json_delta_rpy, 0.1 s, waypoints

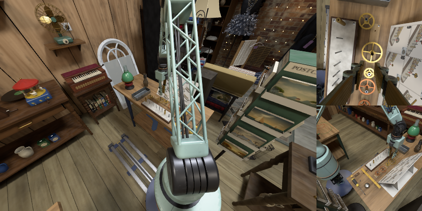R 588 -525 933, -2 1 -100, 0 -100 -1, 30. Base. Camera 35 149 1598, 48 -53 -70, -74 -67 0

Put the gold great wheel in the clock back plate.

{"arm": {"position": {"x": 23.1, "y": -7.0, "z": -43.6}, "rotation": {"roll": -0.7, "pitch": -1.1, "yaw": 0.1}}}
